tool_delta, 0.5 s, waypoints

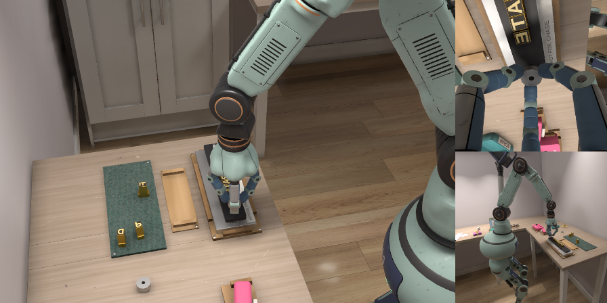R 11 846 835, 1 100 0, 87 -1 -49, 20, tips 0 -19 146, 16 9 147, -15 8 146. Base. Camera 922, 0 65 76, 100 0 0

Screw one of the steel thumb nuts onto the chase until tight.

R499500505500500494485t500509496i485493492m514494493 B500500500
